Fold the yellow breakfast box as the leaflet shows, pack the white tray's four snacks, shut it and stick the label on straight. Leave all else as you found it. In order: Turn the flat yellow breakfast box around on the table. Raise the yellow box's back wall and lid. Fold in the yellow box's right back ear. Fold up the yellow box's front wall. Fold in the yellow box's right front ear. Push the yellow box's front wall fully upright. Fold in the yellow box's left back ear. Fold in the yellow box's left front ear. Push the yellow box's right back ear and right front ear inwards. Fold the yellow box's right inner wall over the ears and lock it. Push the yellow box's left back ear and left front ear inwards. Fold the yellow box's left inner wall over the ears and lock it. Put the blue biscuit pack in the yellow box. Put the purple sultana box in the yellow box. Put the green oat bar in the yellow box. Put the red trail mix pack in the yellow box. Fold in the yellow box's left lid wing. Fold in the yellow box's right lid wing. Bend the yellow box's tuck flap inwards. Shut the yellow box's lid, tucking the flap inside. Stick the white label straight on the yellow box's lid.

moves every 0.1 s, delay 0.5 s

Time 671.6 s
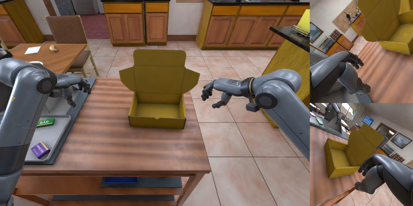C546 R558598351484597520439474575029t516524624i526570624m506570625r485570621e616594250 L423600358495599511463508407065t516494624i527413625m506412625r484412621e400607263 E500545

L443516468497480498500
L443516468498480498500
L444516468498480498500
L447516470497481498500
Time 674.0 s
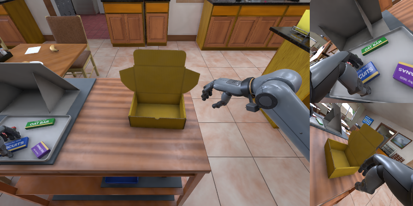C546 R558598351484597520439474575029t516524624i526570624m506570625r485570621e616594250 L358630324500600501541501409070t516497624i527410625m506410624r484410621e405616228 E500545

Lt501492500i499507500m500509501r501508500
Lt500488500i499511500m500512501r501512500
Lt500488500i499511500m500512500r501512500
Lt500488500i499510500m500511500r500505500
Li500505500m500505500r500505500
Lt501496500i500503500m500504500
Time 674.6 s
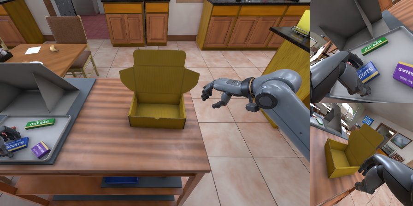C545 R558598351484597520439474575029t516524624i526570624m506570625r485570621e615594250 L358630324499600501541501409067t517496623i527413625m506411624r484413621e405616228 E500545

Lt501499500m500499500r501506500
Lt501495500i500505499m500501500r500501500
Lt501492500
Lt501491499i500506499m500502500r500501500
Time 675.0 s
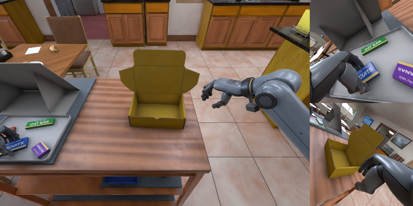C545 R557598351483597520439474575029t516524624i526570624m506570625r485570621e615594250 L358630324500600500541500409048t516488624i526424625m506423625r485423621e405616228 E500545

Lt501491499r500501500
Lm500503500
hold
hold
